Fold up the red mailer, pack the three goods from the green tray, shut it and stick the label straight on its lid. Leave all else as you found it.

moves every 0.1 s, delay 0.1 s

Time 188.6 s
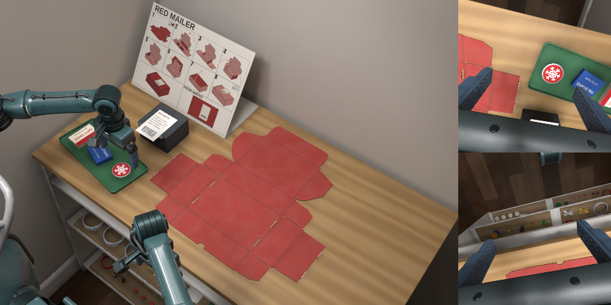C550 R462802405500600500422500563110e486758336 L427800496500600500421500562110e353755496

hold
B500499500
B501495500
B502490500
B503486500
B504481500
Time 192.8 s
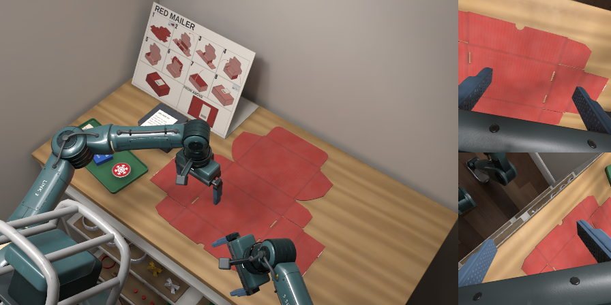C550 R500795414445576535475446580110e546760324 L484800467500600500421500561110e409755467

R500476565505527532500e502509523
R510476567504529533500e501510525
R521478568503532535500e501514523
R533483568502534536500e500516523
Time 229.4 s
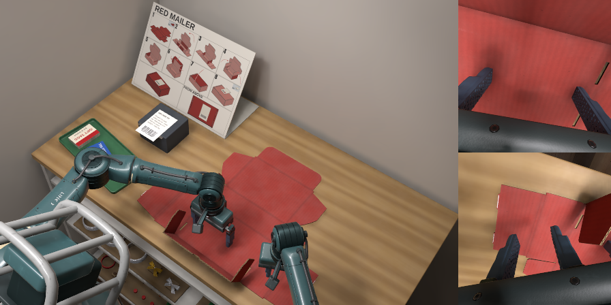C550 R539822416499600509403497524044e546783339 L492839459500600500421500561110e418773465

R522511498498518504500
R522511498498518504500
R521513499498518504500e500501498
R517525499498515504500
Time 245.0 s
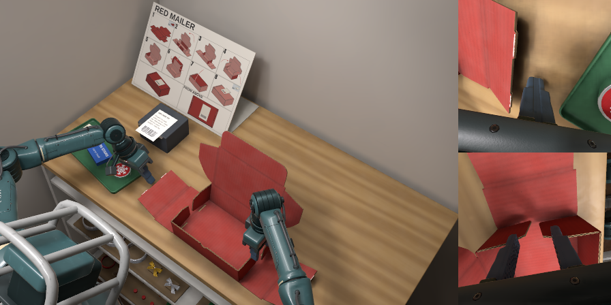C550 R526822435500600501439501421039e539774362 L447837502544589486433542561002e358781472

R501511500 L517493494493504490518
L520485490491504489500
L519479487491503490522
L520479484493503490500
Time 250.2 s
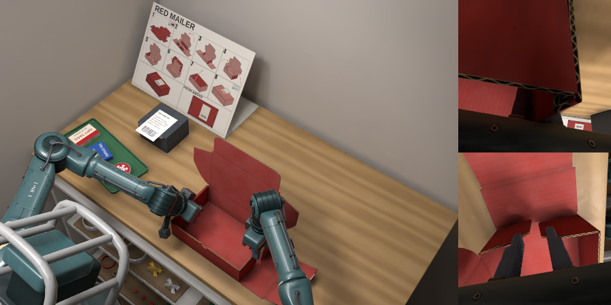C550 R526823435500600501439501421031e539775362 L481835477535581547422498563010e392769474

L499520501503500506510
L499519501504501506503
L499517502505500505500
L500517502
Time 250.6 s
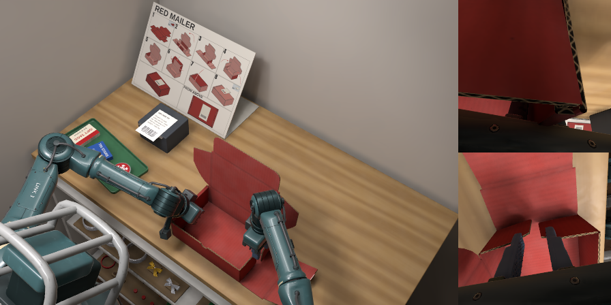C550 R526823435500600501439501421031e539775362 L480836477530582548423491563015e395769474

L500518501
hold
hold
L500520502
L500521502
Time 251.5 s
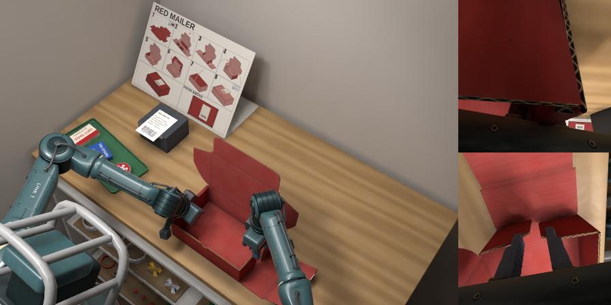C550 R526823435500600501439501421030e539775362 L480836477530583548424490564015e395769473

R504490498499504501500 L501504501501498497500e500500500
R506474496500507502500 L503490500499498494500e493494501
R509473494502512502497 L503486500e493494501
R512486490502516503500 L502491500502499497500e498496500
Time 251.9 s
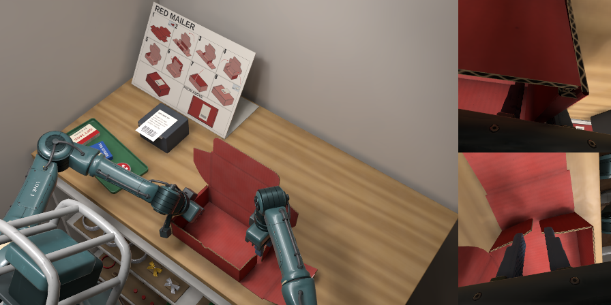C550 R528815433498600502431500428024e540771360 L480833477533583546422496563026e393767474

R514496489502518503497
R514498490503519503500
R513499490503519504497
R514500489503518504500
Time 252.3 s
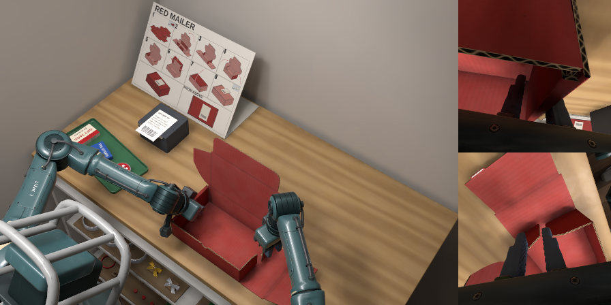C550 R534813429494600507413499450018e543772352 L481832477533582547422495563026e394767474

R514501489503518504497
R514501489502518505500
R514503490502518506497
R515504490502518506500
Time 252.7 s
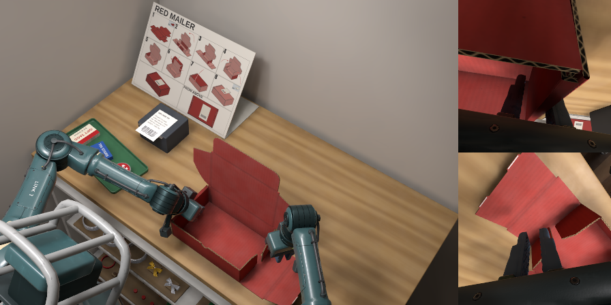C550 R540814424490599513403493475012e546774344 L481833477533582547422495563026e394767474

R515505490502518506497
R515505490502517507500e504503482
R515506491502517507497e503501482
R515506491502517507500
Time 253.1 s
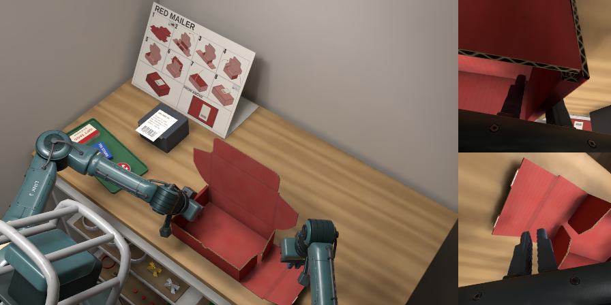C550 R546816420485597519401485497004e547776338 L481833477533582547422495563026e394767474

R515507491502517508497
R515507491503518508500
R516507491502518507500
R516507491502517508500
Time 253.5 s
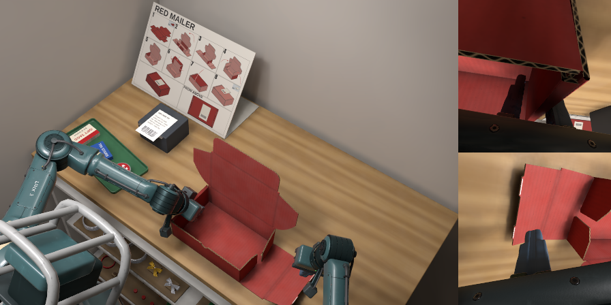C550 R553819416480594528407472526000e548778329 L481833477533582547422495563026e394767474

R516508491502517508500
R515511491502517507500
R513519493502516507500
R510529495502513506500
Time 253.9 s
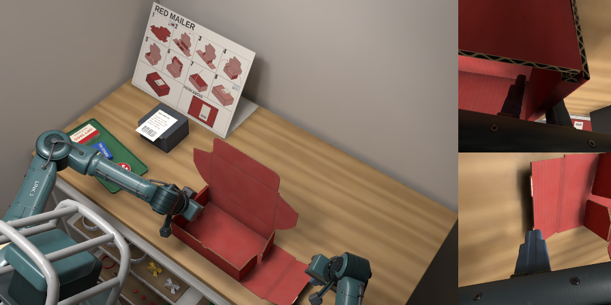C550 R560824412477590536420461546000e547781323 L481833477533582547422495563026e394767474

R504536498501508503500
R499537501
R498524502
R499508501500500500500
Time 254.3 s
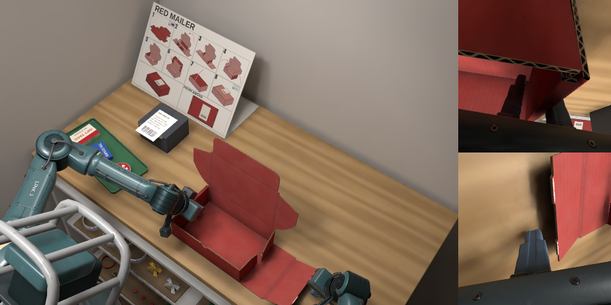C550 R561838412477589538425459551000e547787322 L481833477533582547422495563026e394767474

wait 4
L499500500
R500499499
hold
hold
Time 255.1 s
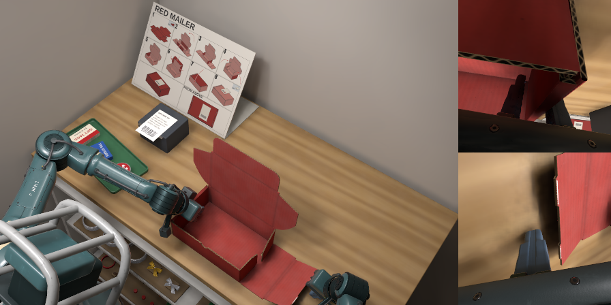C550 R560837412477589539425459551000e547786321 L480833477533582547422495563026e393767474

hold
R495497508505498506510 L499504498500499500483
R489492515509495511520e500502507 L498508496500498500500
R485484516509495511500 L498510497
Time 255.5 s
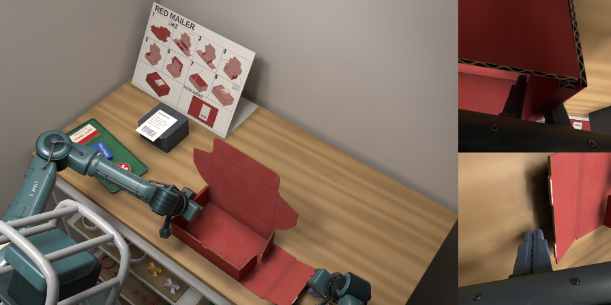C550 R558836415469585543427450546009e547787323 L480834476532582548421495561014e394767474

R483477515508497510524 L499509499
R480479515508498510500
R479484516509498510520
R478493517511497510500 L499508500500499502497
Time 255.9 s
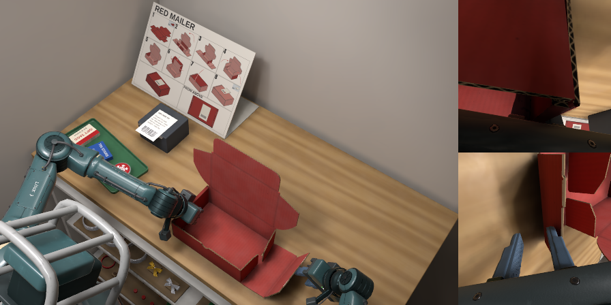C550 R550827421456573552434434536042e547788324 L480835476534581547421497561010e393768474

R478503517511497510517
R476510519509497508500
R474509521507498505506 L499508500
R474495520505499502500
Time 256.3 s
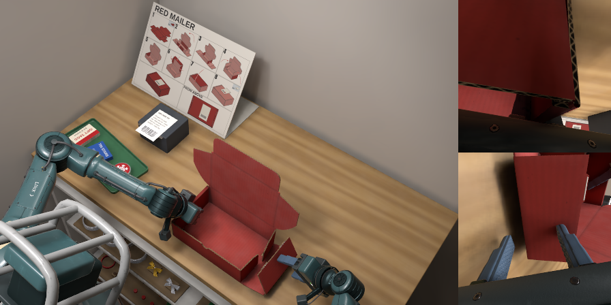C550 R540829429446560559441423524062e545794327 L480835476534581547421498561010e393768474

R475480519503499498500e502492507
R476478519499501493500
R474485520496503489493
R478495518494504486500
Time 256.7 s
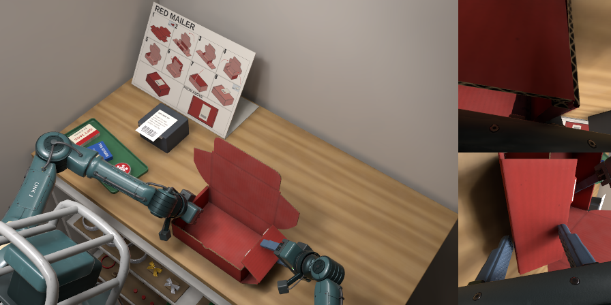C550 R530821437453564560435428525060e546790331 L480835476534581547421498561010e393768474

R483502514493504485492
R490506509494505484500
R495509504495506483500
R499510502496506482500
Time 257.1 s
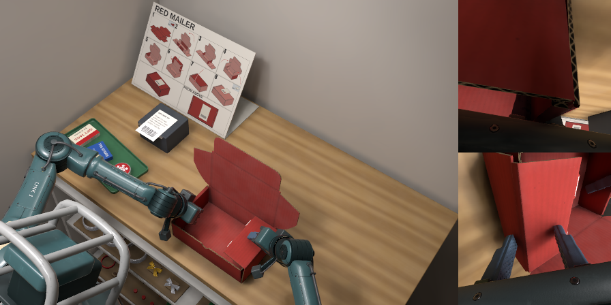C550 R524822441474578557422448536052e547783336 L480835476534581547421498561010e393768474

R500510502496506482496
R501512501495507483500
R501512501495507484500
R501508500497505490500
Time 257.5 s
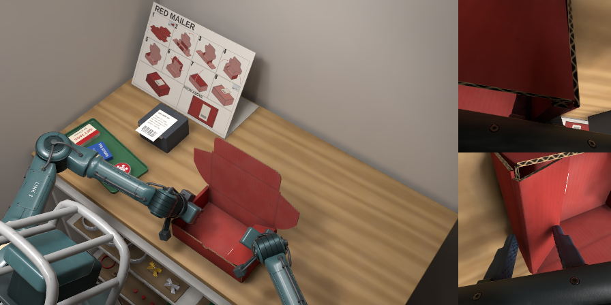C550 R524826442500585553416471546048e546780342 L480835476534581547421498561010e393768474

hold
hold
hold
R501506500498503493497
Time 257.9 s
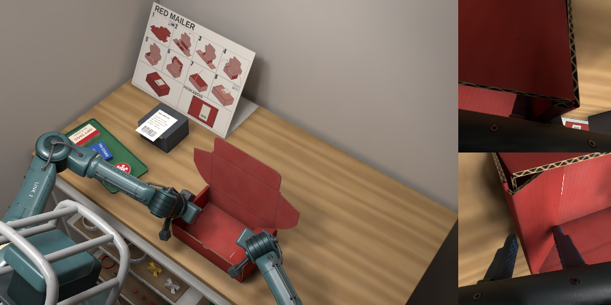C550 R524827442504585553416474548048e546780343 L480835476534581547421498561009e393768474

R502510500497507486496
R501511501497509483500
R502511500497509484491
R503511499497507488500e495498517
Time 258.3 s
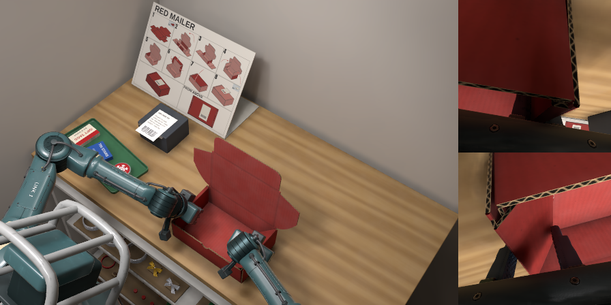C550 R524830441525584548418492557040e545779348 L480835476534581547421498561009e393768474

R505509498498505492492
R505506498498503495500
R505504497498502498490
R507503496498501499490
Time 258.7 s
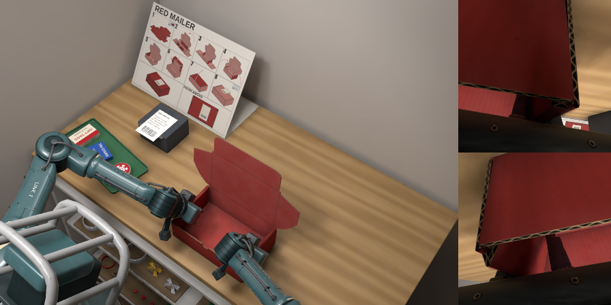C550 R526833440537582544422502562023e543779353 L480835476534581547421498561009e393768474

R507502496499501499477
R508500495499500498500
R506499496499499498500
R505499498498500497500
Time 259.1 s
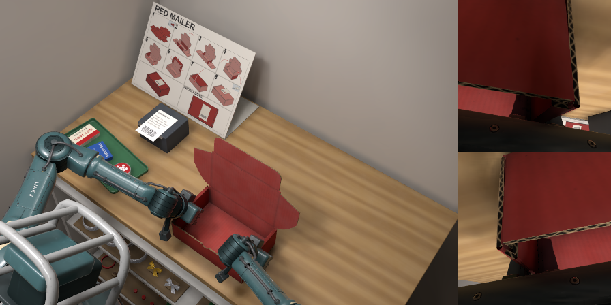C550 R527833439536582545421501561009e544779351 L480835476534581547421498561010e393768474

R504498499
hold
hold
hold
